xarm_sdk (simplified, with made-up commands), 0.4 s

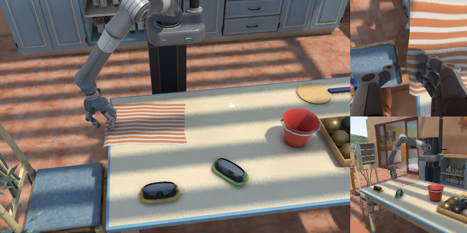R 429 -369 22, 3 15 -99, 15 98 15, 44, tips 0 -35 176, 30 32 179, 0 33 178, -30 31 179. Camera 1703 -139 1203, -73 7 -68, 12 99 -2
arm.set_servo_cartesian([428.9, -368.8, 22.3, 171.4, 0.2, 171.0])
arm.set_gripper_position(245)
arm.move_thumb(0.0, -34.6, 176.1)
arm.move_index(30.3, 32.0, 178.9)
arm.move_middle(0.0, 32.7, 178.1)
arm.move_ring(-30.3, 30.9, 178.8)

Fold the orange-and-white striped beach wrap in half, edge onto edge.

arm.set_servo_cartesian([466.4, -371.9, 10.7, 154.0, -0.1, 171.1])
arm.move_thumb(0.0, -35.1, 176.0)
arm.move_index(30.3, 32.1, 177.8)
arm.move_middle(0.0, 32.2, 178.1)
arm.move_ring(-30.3, 31.9, 177.8)
